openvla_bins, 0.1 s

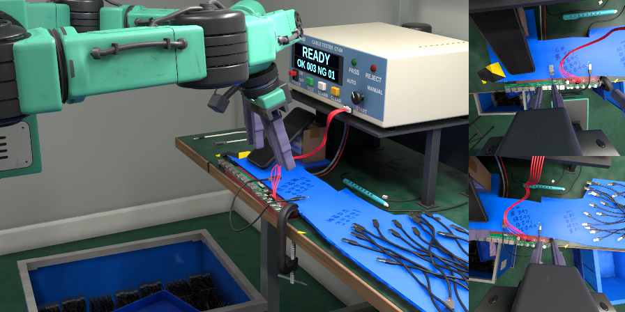R 86 7 1217, 31 85 44, 42 29 -86, 18. L 39 -31 1354, 9 93 36, 42 29 -86, 18. Camera 497, -1 -94 -33

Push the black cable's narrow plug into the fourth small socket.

130 133 134 130 129 125 57 130 133 130 128 129 126 57
